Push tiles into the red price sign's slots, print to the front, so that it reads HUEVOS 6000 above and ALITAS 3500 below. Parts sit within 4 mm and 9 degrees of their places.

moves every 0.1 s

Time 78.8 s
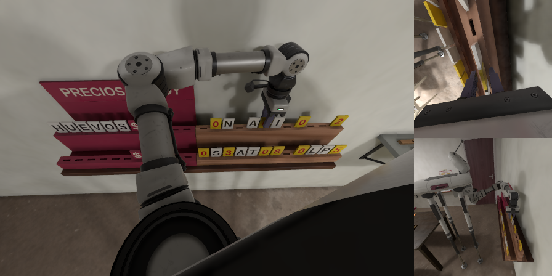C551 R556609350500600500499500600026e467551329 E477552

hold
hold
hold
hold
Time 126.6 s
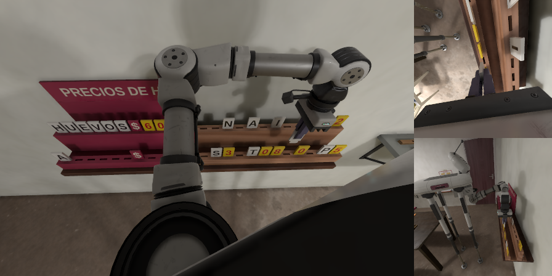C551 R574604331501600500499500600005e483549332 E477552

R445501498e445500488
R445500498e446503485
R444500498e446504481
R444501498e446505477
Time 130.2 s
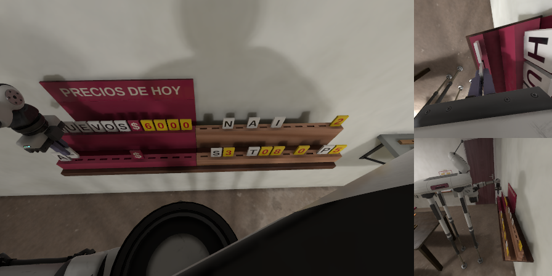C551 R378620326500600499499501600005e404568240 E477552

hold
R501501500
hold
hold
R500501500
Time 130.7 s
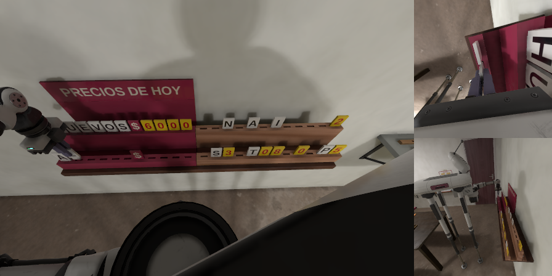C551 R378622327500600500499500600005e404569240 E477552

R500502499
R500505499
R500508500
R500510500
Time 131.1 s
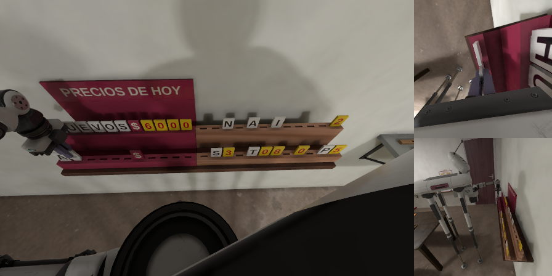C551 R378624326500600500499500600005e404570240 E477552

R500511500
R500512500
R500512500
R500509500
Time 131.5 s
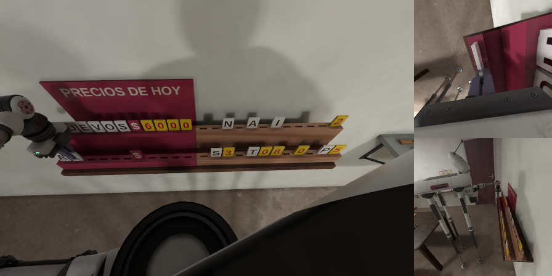C551 R378627327500600500499500600005e404572240 E477552

R500508500
hold
hold
R499501501500500500500
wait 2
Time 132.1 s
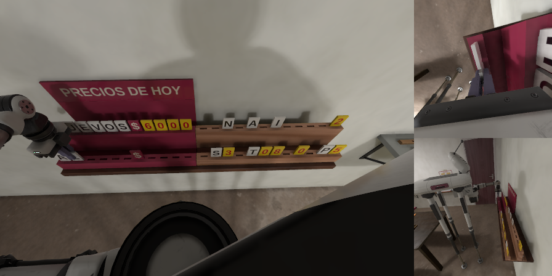C551 R378627327500600499499501600005e404571240 E477552

hold
R500500500500500500500
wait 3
R500500500500500500511
hold
hold
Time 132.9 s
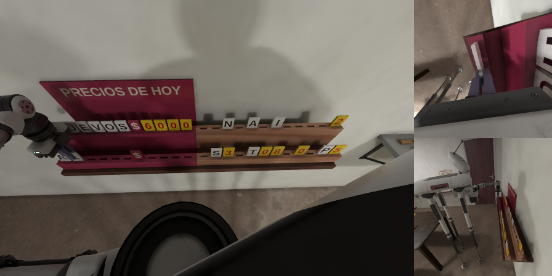C551 R378627327500600499499501600012e404571240 E477552

hold
R500500500500500500510
R500495500
R500486500
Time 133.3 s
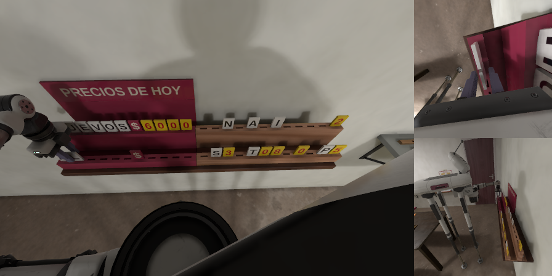C551 R378626326500600499499501600026e404571240 E477552

R502473500
R505462500501500499500
R512459501
R520462503500500500500
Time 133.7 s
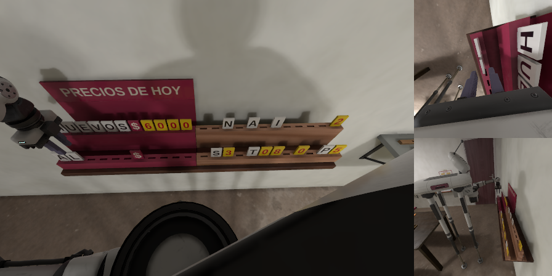C551 R380612327500600500498500600026e405564240 E477552

R530473504
R539486505
R546494506
R551497507
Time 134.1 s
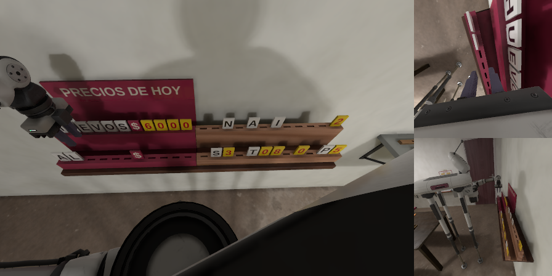C551 R396604329500600500499500600026e406559239 E477552

R554497508
R554497508
R554497507
R554498507
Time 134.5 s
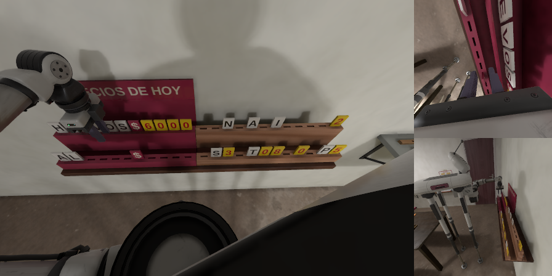C551 R417603331500600500498500600026e406556242 E477552

R554498507
R554498508499500499500
R553497508
R553497508
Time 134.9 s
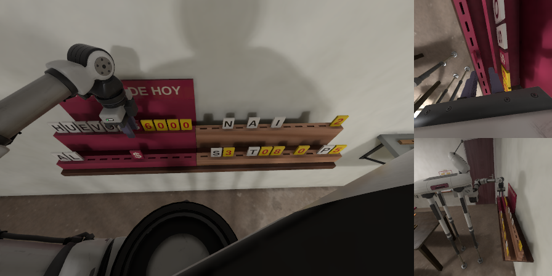C551 R443602335500600500498500600026e407552252 E477552

R553497507
R554498507500500500500
R554498507
R554497507
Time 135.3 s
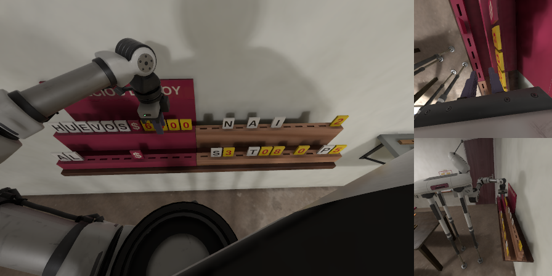C551 R466601337500600500498500600026e411547266 E477552

R553497508e514494541
R553498508e514506547
R554498508e518504547
R554498508
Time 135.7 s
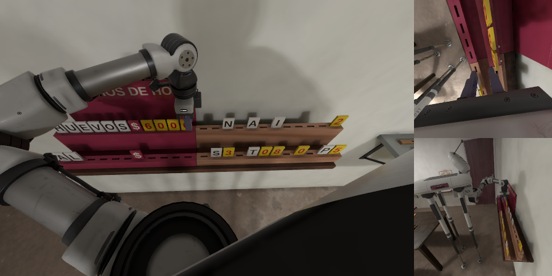C551 R490600341500600500498500600026e418546285 E477552

R553497507e528495543
R553497507e530506547
R553498508e533506545
R554498508
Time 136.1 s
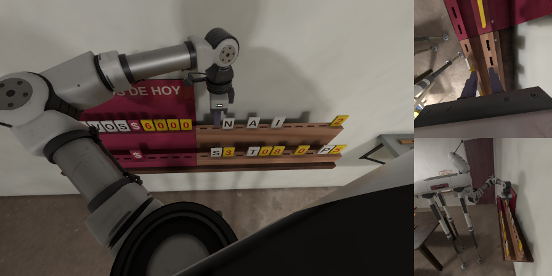C551 R513599343500600500498500600026e431546304 E477552

R554497507500500500500
R554497507e542499535
R553497508e543510536
R553498508e545509532
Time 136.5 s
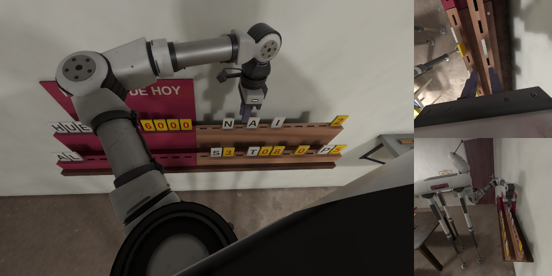C551 R536597346500600500498500600026e450546320 E477552

R554498507
R553498507
R548502507
R541509506
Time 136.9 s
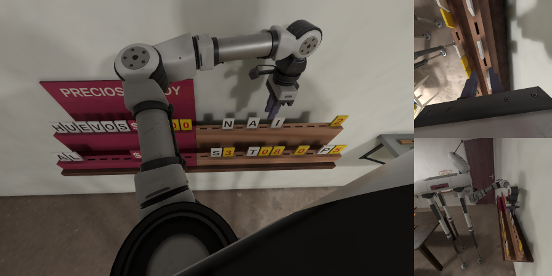C551 R559597349500600500498500600026e471546329 E477552

R529517504
R517523503
R507522502
R502519500
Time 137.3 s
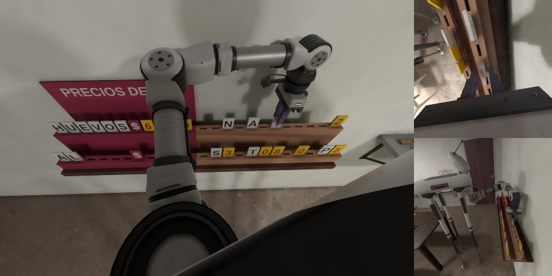C551 R568606350500600500498500600026e479550332 E477552

R500511500
R500504500
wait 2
R500500500500500500474
hold
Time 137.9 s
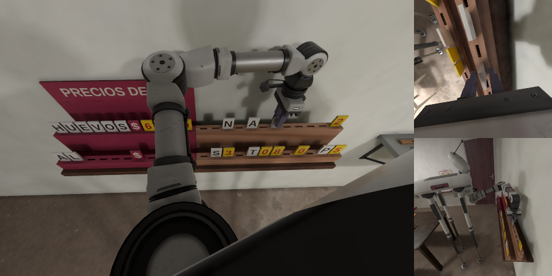C551 R568609350500600500498500600026e478551332 E477552

hold
hold
hold
hold
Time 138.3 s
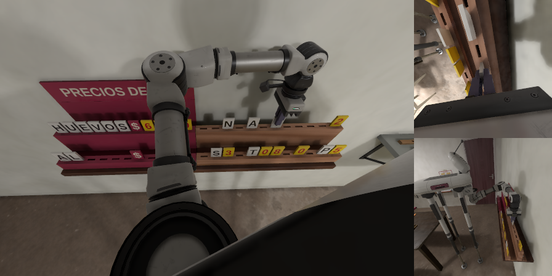C551 R568609350500600500498500600005e478551332 E477552

hold
R500495500
R500487500
R499476500
R498467500
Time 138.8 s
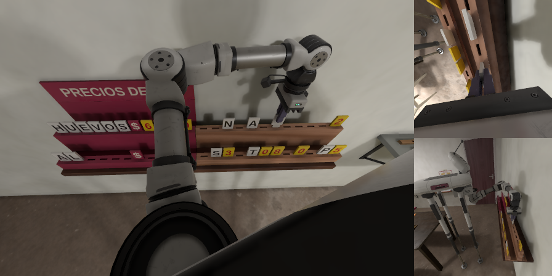C551 R568603350500600500498500600005e479549331 E477552

R492463499
R484465498
R471474495
R459485493
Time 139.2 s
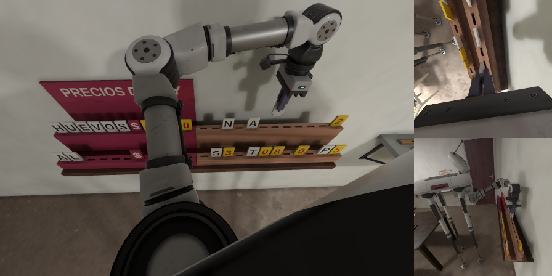C551 R561589349500600501498499600005e473542328 E477552

R450495493
R447502493
R447505492
R447506492
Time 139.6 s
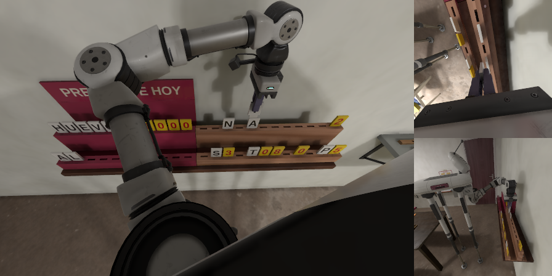C551 R539589347500600500498500600005e452544320 E477552

R446505492
R446506492
R446506492
R447506492
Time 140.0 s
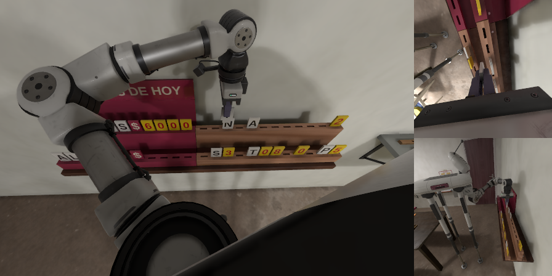C551 R515591343500600500498500600005e433548307 E477552

R447505492
R447505492
R446505492e471501454
R447506492500500500500e474501452
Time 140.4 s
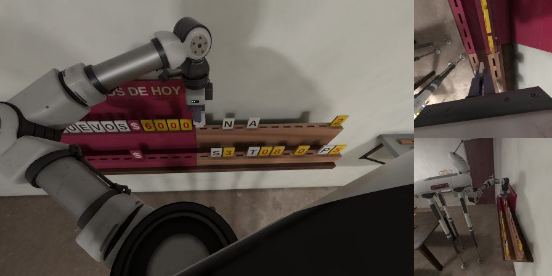C551 R492594340500600500498500600005e418553289 E477552

R447505492e478506455
R447506493e482502454
R446506493e486497453
R447505492e488504458
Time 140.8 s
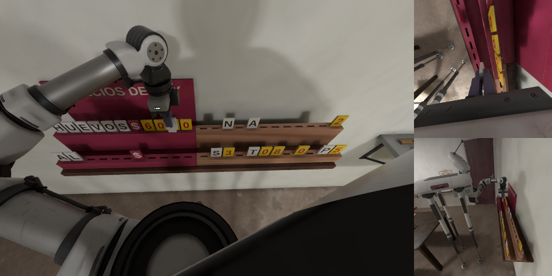C551 R469596337501600500498500600005e410553269 E477552

R447505492e491506461
R447506493e496495461
R446505493e497497464
R447504492e496507469
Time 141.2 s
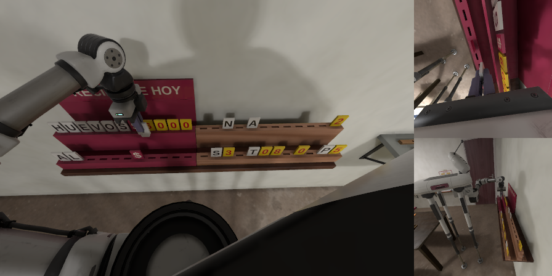C551 R445598334500600500498500600005e407554253 E477552

R447506492e497510475
R446506493
R446506492
R447506492e502497481
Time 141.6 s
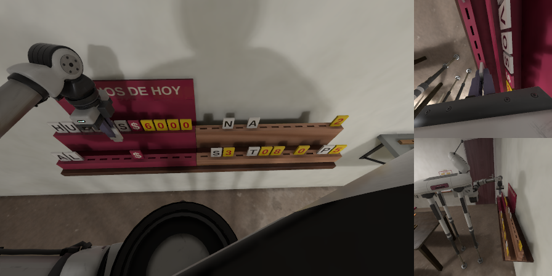C551 R422601331501600499498501600005e406559243 E477552

R447508493e503493484
R448510493e501500488
R451518493501500500500e498511493
R455526494
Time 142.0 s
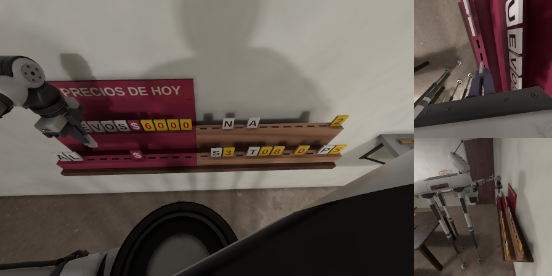C551 R400606328501600500498500600005e406559238 E477552

R467531495
R481532498
R491528499
R497520500
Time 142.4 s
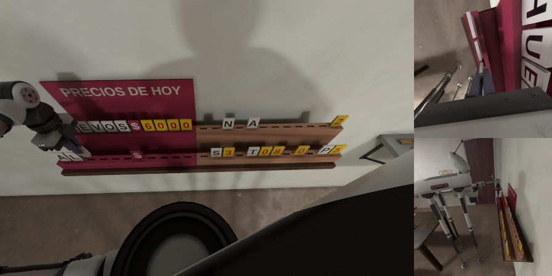C551 R390619326501600500499500600005e405566237 E477552

R500512500
hold
hold
R501501501
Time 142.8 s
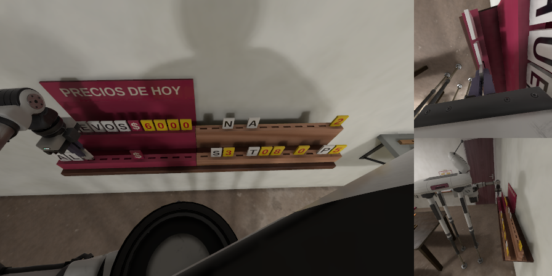C551 R389622326500600500499500600005e405568237 E477552

R500502501
R500506501
R500509501
R501511500
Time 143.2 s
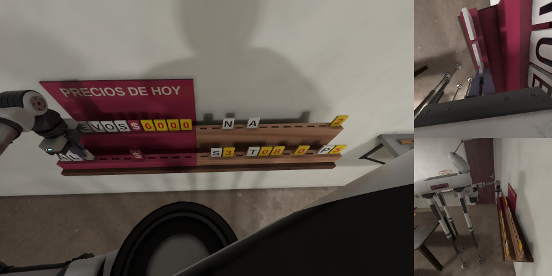C551 R389624327500600500499500600005e405569237 E477552

R500511500
R500512500
R501511500
R501508500
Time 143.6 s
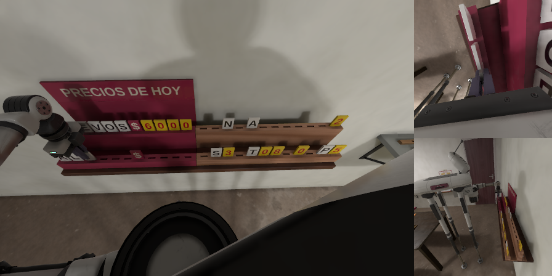C551 R389627327500600500499500600005e404570237 E477552

hold
hold
R499501501500500500500
hold
hold
